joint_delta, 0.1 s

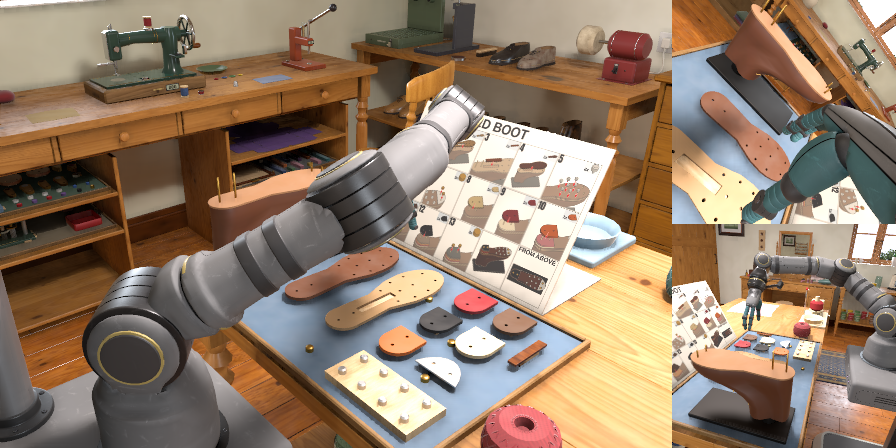R joints 40 59 77 72 -22 72 -68, 531 105 177, 0 0 -100, 1 100 0, 81, tips 13 -8 104, 18 86 105, 3 88 105. Torso joints 502. Base. Camera -140 -553 609, 58 69 -43, 76 -64 -1

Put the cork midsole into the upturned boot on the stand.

R512566467563454413476500t500500500i500500500m500500500 B500500500
